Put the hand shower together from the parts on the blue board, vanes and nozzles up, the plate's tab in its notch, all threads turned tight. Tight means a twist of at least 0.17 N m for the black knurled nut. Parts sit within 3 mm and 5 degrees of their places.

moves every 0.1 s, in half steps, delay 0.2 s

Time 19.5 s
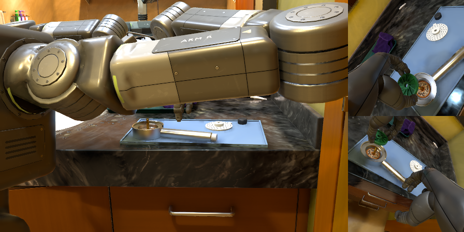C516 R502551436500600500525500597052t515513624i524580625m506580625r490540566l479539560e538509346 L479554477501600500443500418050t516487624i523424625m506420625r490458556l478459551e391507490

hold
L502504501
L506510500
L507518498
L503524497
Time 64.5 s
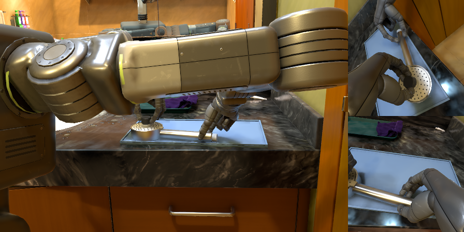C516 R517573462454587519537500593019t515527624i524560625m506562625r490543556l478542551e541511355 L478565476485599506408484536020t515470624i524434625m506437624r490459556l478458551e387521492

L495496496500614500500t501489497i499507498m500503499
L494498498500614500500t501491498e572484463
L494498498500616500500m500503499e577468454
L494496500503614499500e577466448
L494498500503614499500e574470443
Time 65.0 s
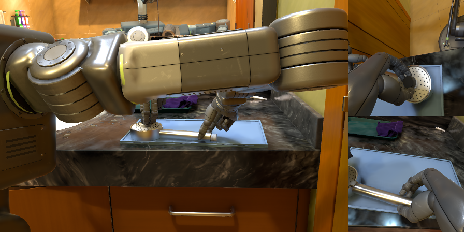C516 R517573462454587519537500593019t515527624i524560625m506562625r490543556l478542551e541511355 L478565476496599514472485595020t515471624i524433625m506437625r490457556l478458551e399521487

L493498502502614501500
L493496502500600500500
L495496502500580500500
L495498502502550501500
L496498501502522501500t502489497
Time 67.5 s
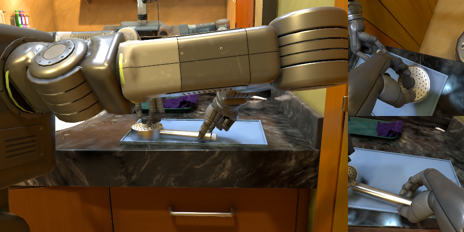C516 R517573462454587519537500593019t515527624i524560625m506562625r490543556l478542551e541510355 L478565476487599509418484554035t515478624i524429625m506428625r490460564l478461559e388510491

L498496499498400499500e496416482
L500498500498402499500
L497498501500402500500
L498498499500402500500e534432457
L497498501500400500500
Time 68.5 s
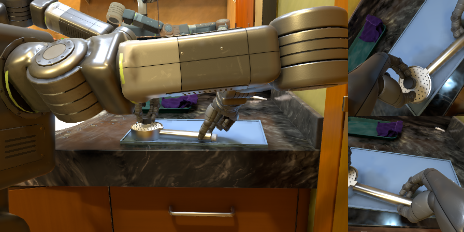C516 R517573462454587519537500593019t515527624i524560625m506562625r490543556l478542551e541510355 L477565475495599485467484407035t515478624i524429625m506428625r490460566l478461559e398489481

L494498498497386501500e558588486
L492500497497384501500
L494498498499390502500e551524462
L495500496500408500500
L497498497500434500500
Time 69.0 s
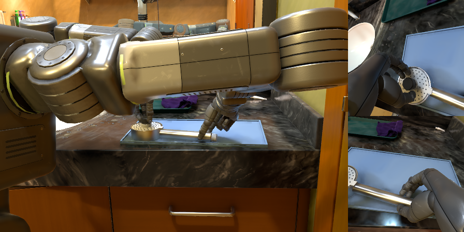C516 R517573462454587518537500593019t516527624i524560625m507562625r490543556l478542551e541511355 L478565476509599487553484417035t515478624i524429625m506428625r490460566l478461559e409506479

L498498499500466500500
hold
hold
L497498497500502500500t500498500i500501500
L497498497500504500500t500495500i500505500m500504500
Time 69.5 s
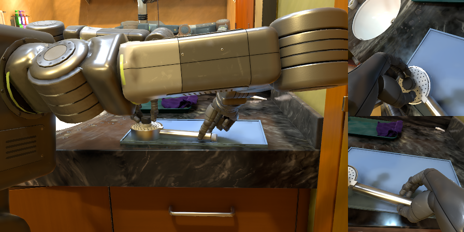C516 R517573462454587519537500593019t516527624i524560625m507562625r490543556l478542551e541511355 L478565476513599491582484444035t515478624i524429625m506428625r490460566l478461559e415509474

L497498497500508500500t500495500
L498498499500512500500t500495500i500505500m500504500
L498498499500528500500t500496500i500505500m500504500
L498498499501550498500t500496500i499500500m500504500
L498498499501580498500t500501500m500504501e469478523
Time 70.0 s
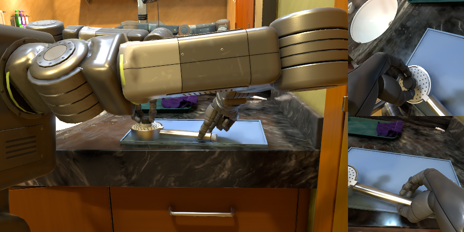C516 R517573462454587519537500593019t516527624i524560625m507562625r490543556l478542551e541511355 L478565475512599490578485439025t515473625i524433626m506432625r490460566l478461559e415508474

L500498500500602500500m501502500
L500498500500610500500t500494498i500506499r500500499e449498538
L500498500500614500500t501489497i500508498m500503498r500500497l501500497
L501498498498616499500t500492499i500507499m500502499e438532544
L501496496500616500500t501492498m500503498r500500497
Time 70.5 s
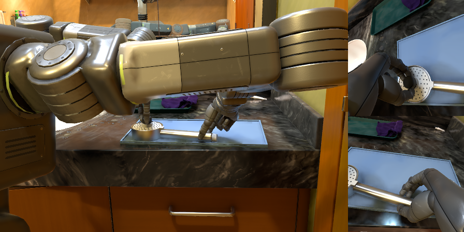C516 R518573462454587519537500593019t516527624i524560625m507562624r490543556l478542551e541511355 L477565475502599485512484402022t515471624i524433626m506435625r490460565l478461559e406505481

L501498496500614500500t502490498i499508498m500504498r500500497l501500498
L499496496501612498500t502489497m500505498l501499498
L499498496498614499500m500504499r500500497l500500498
L499496496498614499500t503488497l500500498
L499498496501610498500r500499497l500500498e478526509
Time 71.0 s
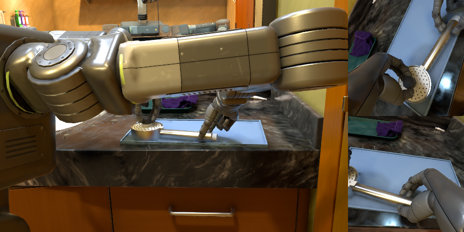C516 R518573462454587518537500593019t515527624i524560625m507562625r490543556l478542551e541511355 L477565475486599491417484446021t514471624i524434626m506436625r490460560l479460555e388513492

L498498495501606498500t503486496i498509498m500505498l500499498
L498496495500606500500t503484495i498510497m500506497r500499498
L497496497500608500500r500499498l500499499
L497498497500610500500m500505498l500499499e539522486
L495498496501614498500r499499499
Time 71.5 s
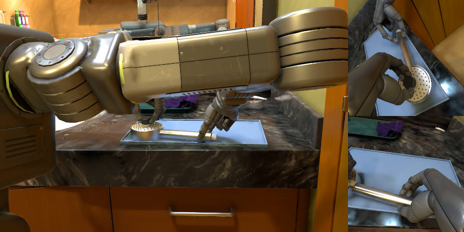C516 R517573462454587519537500593019t515527624i524560625m507562625r490543556l478542551e541510355 L478565475485599504405484527020t515471624i524434626m506436624r490459557l479459552e385519493

L495496496501616498500t503488497i499509498m500503499r499498499e565502470
L495496496500616500500t503490497i499508498e572482461
L494496498502616501500t503489497e579466455
L492498499502614501500t502490497m500503499e576470450
L494498500502614501500t502488497e575470441
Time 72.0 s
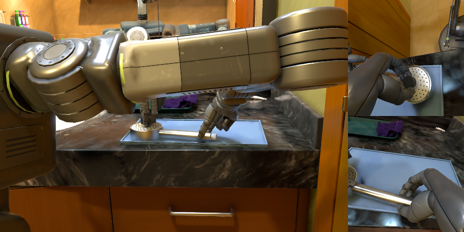C516 R517573462454587519537500593019t516527624i524560625m507562625r490543556l478542551e541510355 L478565475496599514472485595021t515471624i524434626m506436625r490457556l478458551e398521487

L494496500502614501500
L493496502500600500500
L493498502500580500500t502489497e538490462
L494498500500552500500
L496496501t503487497i499508498
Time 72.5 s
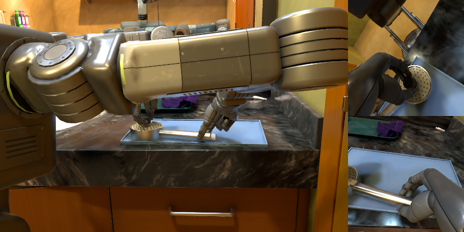C516 R517573462454587519537500593019t516527624i524560625m507562625r490543556l478542551e541510355 L478565475510599512560485579021t515471624i524434626m506436625r490457556l478458551e416515474

Lt503485496i499508498m500503499
Lt503483495i499509497
L496496499503500499500m500504498
hold
Lm500503499
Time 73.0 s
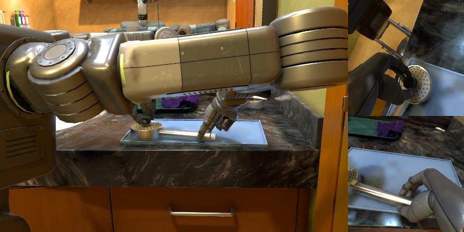C516 R517573462454587519537500593019t516527624i524560625m507562625r490543556l478542551e541510355 L478565475511599510572485568021t515471624i524434625m506437625r490457556l478458551e418514471

Lt501489497i499506498m500502499
L496496501500496500500t500497500i500501500m500501500
L496496501500494500500t500501500i500499500m500499500
L496496499501492498500t500501500i500499500m500498500
Rt503516496m499489496 L496498499501484498500t501501500i500498500m500498500
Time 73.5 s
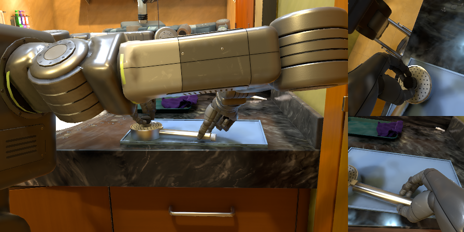C516 R517573462454587519537500593019t516527624i524560625m507562625r490543556l478542551e541510355 L478565475511599510572485568022t515472625i524434625m506436625r490457556l478458551e418514471

L496498499500466500500t501502500i500497500m500497500
L498498499500442500500t501505499i500495500m500495500r500501502l500501501
L498498499500416500500t500505499i500497500m500495500r501504503l500500503e462506536
L500500500501396498500t499503500r500501505l500501503
L500498500501388498500t499500500r500501503l501502506e431502554
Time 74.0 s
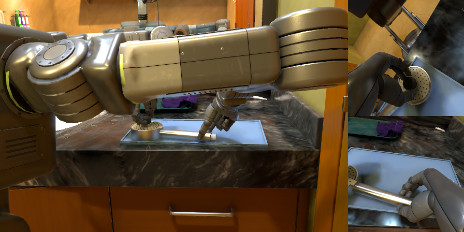C516 R517573462454587519537500593019t516527624i524560625m507562625r490543556l478542551e541510355 L478565475506599514540484590033t516478624i524429625m506430625r490459558l478459552e413515476

L500496500499386497500m500499500r500499505
L500496500498384499500m500499501l500500503e422490547
L501496498498386499500r500499503l500500502
L500498500501388498500r500500502
L498496499501388498500e440454520
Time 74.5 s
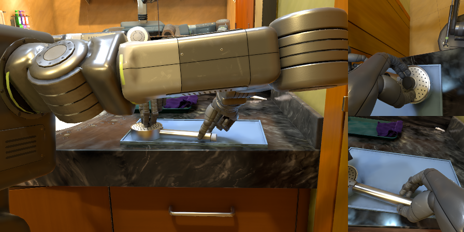C516 R517573462454587519537500593019t516527624i524560625m507562625r490543556l478542551e541511355 L478565476491599513446484582035t515478624i524429625m506428626r490459564l478460559e395514489

L498498499499394497500r500501501e460432505
L498496499498398499500r500501501
L498498499498400499500e496414480
L498498499500404500500
L497496501500404500500
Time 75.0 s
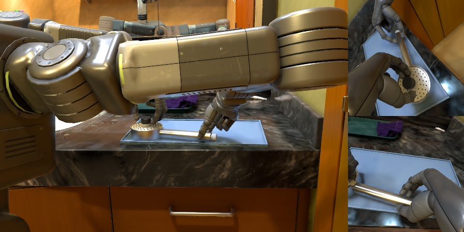C516 R517573462454587519537500593019t516527624i524560625m507562625r490543556l478542551e541511355 L477565475484599502402484513035t515478624i524429625m506428626r490460566l478461559e386502491

L498498499500404500500
L497498501501398498500e543446454
L497498501501392498500e548476464
L497496501500386500500e549524485
Re502504501 L498498499498386499500e549568504
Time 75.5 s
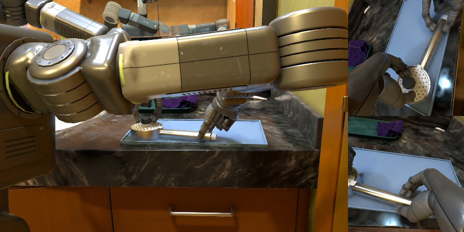C516 R517573462454587519537500593019t516527624i524560625m507562625r490543556l478542551e541510355 L477565475488599490427484434035t515478624i524429625m506428626r490460566l478461559e391484482

L496500499498386499500e552590507
L496498499500386500500e554604502
L494500498499384502500e560594487
L494498498499384502500
L495498496500392500500
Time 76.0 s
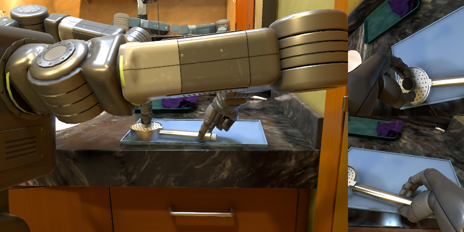C516 R517573462454587519537500593019t516527624i524560625m507562625r490543556l478542551e541511355 L478565476505599485526484405035t515478624i524429625m506428626r490460566l478461559e406503480

L495500496500410500500e541514467
L496500499500432500500
L496498501500464500500
L496498499
hold
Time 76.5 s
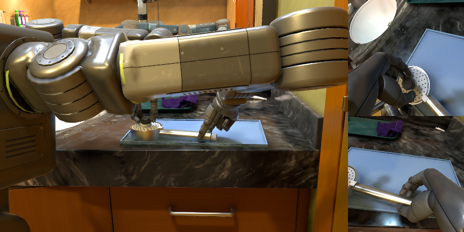C516 R517573462454587519537500593019t516527624i524560625m507562625r490543556l478542551e541510355 L478565475513599491580485442035t515478624i524429625m506428626r490460566l478461559e414507474

hold
L498498495500502500500t500497500i500504500m500505500
L496498494500504500500t500495500i500505500m500506500
L496498494500508500500i500505500m500506499
L496498499500512500500t500496500i500505500m500506499
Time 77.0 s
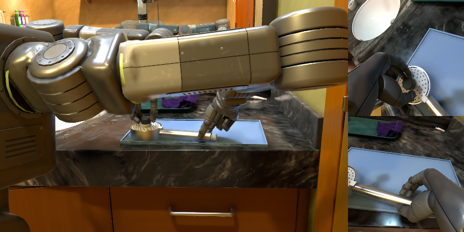C516 R517573462454587519537500593019t516527624i524560625m507562625r490543556l478542551e541510355 L477565475513599491581485443031t515477624i524431625m506431626r490460566l478461559e415508474

L498498499500530500500t500497500i500501500m500505500
L498498499499550497500t500501500i499501500m501500500
L500498500499578497500t500495499i499504499m500501499r500500499e469480523
L500498500500600500500t501490498i499507499m500504498r500500497l501500497
L500498500500614500500t501488497i499508498m500505498e451502538
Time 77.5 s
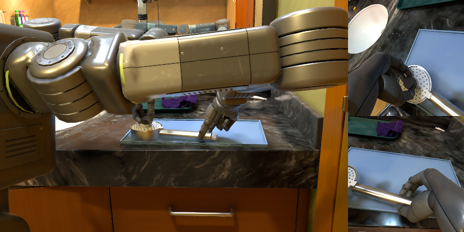C516 R518573462454587519537500593019t516527624i524560625m507562625r490543556l478542551e541510355 L477565475510599488562484424024t515473624i524433626m506436625r490460566l478461559e412507476

L501498498500614500500m500505498r500500497
L501498498501614498500t501489497i499509497m500506498r500500497l501499498e441532543
L501498498501612498500m500505498r500500497l501499498
L501498496500614500500t502489497m500506498r500500497l500500498
L500496494500614500500t502487497r500500497l500500498
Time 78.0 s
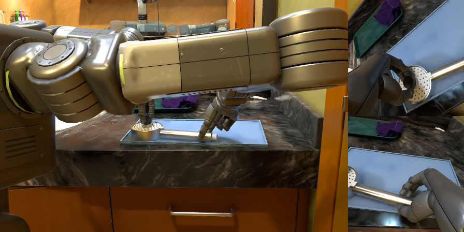C516 R518573462454587519537500593019t516527624i524560625m507562625r490543556l478542551e541511355 L477565475495599485471485406021t514471624i524434626m506437625r490460561l479460555e399507486

L500498494498614499500l500500498
L498498493498616499500r500499498l500499498e463526517
L498498493498610499500
L496498492500606500500
L498498495498604499500t503488496r499499499l500499499
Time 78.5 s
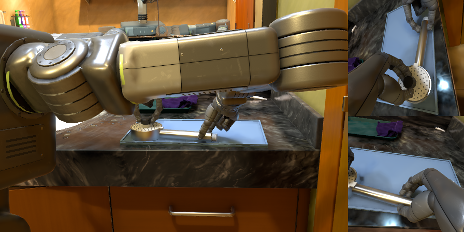C516 R517573462454587518537500593019t515527624i524560625m507563625r490543556l478542551e541511355 L477565475485599496405484474020t514471624i524434625m506437625r490459558l479459552e386514493

L496498494498604499500
L496498494499608502500e537522485
L496498494500612500500i498510498r500498499e554508478
L493498496499614502500
L493498496499616502500e572492463
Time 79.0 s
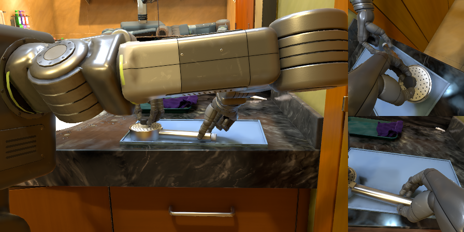C516 R517573462454587519537500593019t516527624i524560625m507563625r490543556l478542551e541511355 L477565475489599511429484568020t516471624i524434626m506437625r490458556l478458551e391522491

L492498497500614500500e576474458
L492498499502616501500e578468451
L491498501502616501500e576474444
L493498502502616501500t500487496i499510497m500504498e573472441
L492498504502602501500
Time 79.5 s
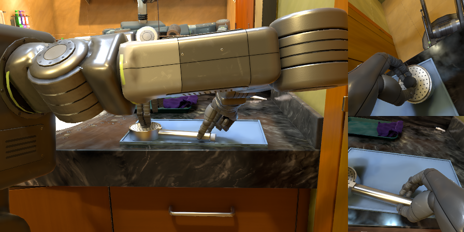C516 R517573462454587519537500593019t517527624i524560625m507563625r490543556l478542551e541511355 L478565474502599515510484598020t516471624i523434626m506438625r490457556l478458551e405518483

L492496504502584501500
L495496502501554503500
hold
L496496501502506501500
Lt498486496i499509497m501502499
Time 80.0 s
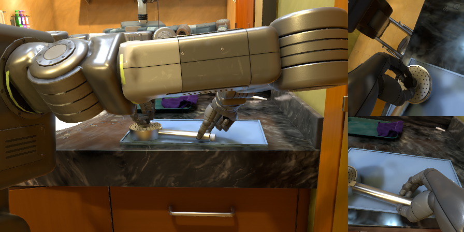C516 R517573462453587519537500593019t517527624i524560625m507562625r490543556l478542551e541510355 L477565475511599510572485568020t517472624i523434626m506439624r490457556l478458551e417515472

hold
Lt498490498i499506499m500501500
L496496499501498498500t500497499i500501500
L496496499501496498500t501500500i500499500m500499500
L496496499500492500500t500501500i500498500m500498500
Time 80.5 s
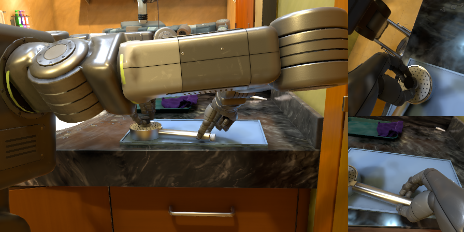C516 R517573462454587519537500593019t517527624i524560625m507562625r490543556l478542551e541510355 L477565475511599510572485567021t516473624i523435626m506439624r490457556l478458551e418514472

L496498499500486500500t500501500i500498500m500498500
L498498499500468500500t500501500i500497500m500497500e491498508
Rt501516496 L498498499500446500500t500504500i500495500m500493500r500501502l500501501
L498498499500418500500t500504500m500493500r500503503l501502503
L498498499501398498500t499503500r500502506l501502506e443506550
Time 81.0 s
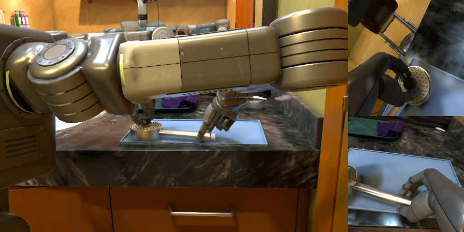C516 R517573462454587519537500593019t517527624i524560625m507562625r490543556l478542551e541511355 L477565475508599513555485582029t516477624i524430625m506434625r490457556l478459551e415514475

L497498501501388498500t499500500m500497501r500501505l500500504
L499496502500386500500l500500502e424496550
L500496500498386499500r500500502l500500502
L500496500499386497500r500500502e423482539
L498498499498384495500r500500502
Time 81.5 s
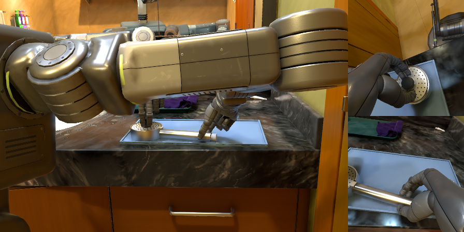C516 R517573462454587519537500593019t516527624i524560625m507562625r490543556l478542551e541511355 L477565475495599515475484595035t515479624i524428626m506428625r490459563l478460557e402515485

L498498499496388494500r500500502l500500501e435458522
L498498499496396494500e452438509
L497496501498404495500l501500501e468418495
L498498499498412495500
L498496499500416494500
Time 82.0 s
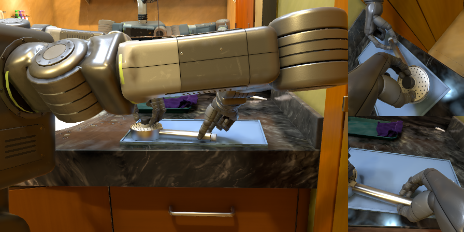C516 R517573462454587519537500593019t516527624i524560625m507562625r490543556l478542551e541511355 L477565475488599503404488525035t515478624i524428626m506428626r490459565l478460559e384502491

L498498499499416496500
L496498499499414496500e518474485
Re500500500 L496498499501410496500e521510494
L498498499502404494500
L500494500504396495500
